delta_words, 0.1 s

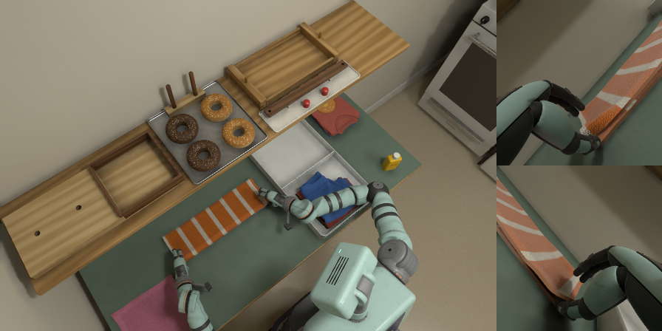R 59 1443 571, -42 86 30, -70 -51 50, 42, tips 13 12 105, 18 67 106, 3 66 106. L -267 1442 328, -22 84 50, 33 55 -77, 42, tips 12 -13 105, 18 -67 106, 4 -67 106. Base. Camera 1473, -1 89 45, 100 1 0

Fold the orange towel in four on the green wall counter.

R right 5 up 3 near 4 open 1t500500500i500501500m500501500 L right 2 up 3 near 6 open 2t500502500i500500500m500500500 B500500500
